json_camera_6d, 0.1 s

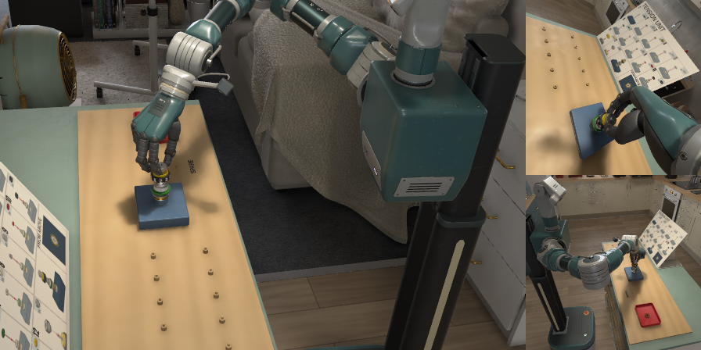R -201 -22 1333, -7 81 58, -56 45 -70, 18, tips 16 31 124, 23 64 125, 6 64 124, -10 41 64, -21 40 58. Base. Camera 894, 7 -81 -58
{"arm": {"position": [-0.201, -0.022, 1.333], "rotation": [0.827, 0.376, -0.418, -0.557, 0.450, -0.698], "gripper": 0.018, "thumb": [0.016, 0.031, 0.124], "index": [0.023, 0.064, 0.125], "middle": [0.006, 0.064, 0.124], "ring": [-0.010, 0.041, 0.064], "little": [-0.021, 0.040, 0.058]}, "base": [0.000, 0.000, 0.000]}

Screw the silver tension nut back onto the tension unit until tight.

{"arm": {"position": [-0.201, -0.021, 1.333], "rotation": [0.685, 0.462, -0.564, -0.725, 0.355, -0.590], "gripper": 0.002, "thumb": [0.016, 0.042, 0.121], "index": [0.022, 0.059, 0.124], "middle": [0.006, 0.060, 0.123], "ring": [-0.010, 0.040, 0.061], "little": [-0.020, 0.039, 0.056]}, "base": [0.000, 0.000, 0.000]}
